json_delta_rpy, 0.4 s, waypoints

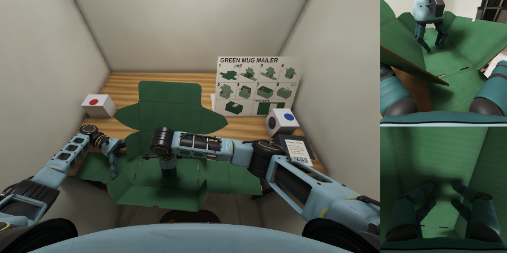R 333 83 798, 0 1 -100, 100 5 0, 33, tips 18 -25 131, 19 24 131, -19 23 131, -19 -23 131. L 360 245 822, -40 -89 -23, -91 42 -4, 112, tips 19 94 113, 19 -96 112, -19 -94 113, -19 95 112. Base. Head 0 54. Camera 122 0 1385, 58 0 -81, 0 -100 0

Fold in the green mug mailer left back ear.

{"right": {"position": {"x": 0.0, "y": -0.8, "z": -13.9}, "rotation": {"roll": -0.3, "pitch": 0.1, "yaw": -0.4}, "grip": 0.16, "thumb": {"thumb_x": 1.1, "thumb_y": 8.3, "thumb_z": -0.8}, "index": {"index_x": 0.0, "index_y": 0.0, "index_z": 1.0}, "middle": {"middle_x": 0.0, "middle_y": -3.9, "middle_z": -0.1}, "ring": {"ring_x": 0.0, "ring_y": -2.6, "ring_z": 0.6}}, "left": {"position": {"x": -22.9, "y": 9.5, "z": -7.2}, "rotation": {"roll": 9.3, "pitch": -11.3, "yaw": 0.3}, "thumb": {"thumb_x": 0.0, "thumb_y": -0.1, "thumb_z": 0.1}, "index": {"index_x": 0.0, "index_y": 1.5, "index_z": 1.6}, "middle": {"middle_x": 0.0, "middle_y": -0.8, "middle_z": -0.8}, "ring": {"ring_x": 0.0, "ring_y": 0.1, "ring_z": -0.1}}, "head": {"pan": 0.1, "tilt": -0.1}}
